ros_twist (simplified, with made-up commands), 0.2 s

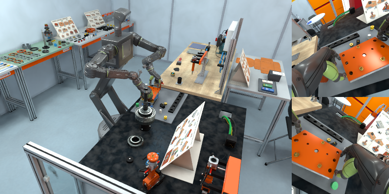R 434 -312 952, -4 16 -99, 100 3 -3, 34, tips 14 13 124, 15 80 125, 6 44 74, -10 40 66, -21 39 60. L 427 -124 954, -1 -26 -96, -100 -4 2, 34, tips 14 -13 124, 15 -80 125, 6 -43 74, -10 -40 66, -21 -39 60. Base. Camera 940 -1588 1834, -31 78 -54, 92 39 3

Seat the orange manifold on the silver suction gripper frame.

right_twist: {linear: {x: 0.003, y: -0.001, z: -0.037}, angular: {x: 0.00, y: 0.00, z: 0.00}}
right_gripper: {position: 0.019}
right_thumb: {thumb_x: 0.000, thumb_y: 0.000, thumb_z: 0.000}
right_index: {index_x: -0.007, index_y: 0.006, index_z: -0.002}
right_middle: {middle_x: 0.000, middle_y: 0.000, middle_z: 0.000}
right_ring: {ring_x: 0.000, ring_y: 0.000, ring_z: 0.000}
right_little: {little_x: 0.000, little_y: 0.000, little_z: 0.000}
left_twist: {linear: {x: -0.001, y: 0.000, z: -0.036}, angular: {x: 0.00, y: 0.00, z: 0.00}}
left_gripper: {position: 0.019}
left_thumb: {thumb_x: 0.000, thumb_y: 0.000, thumb_z: 0.000}
left_index: {index_x: 0.000, index_y: 0.000, index_z: 0.000}
left_middle: {middle_x: 0.000, middle_y: 0.000, middle_z: 0.000}
left_ring: {ring_x: 0.000, ring_y: 0.000, ring_z: 0.000}
left_little: {little_x: 0.000, little_y: 0.000, little_z: 0.000}
cmd_vel: {linear: {x: 0.000, y: 0.000}, angular: {z: 0.00}}
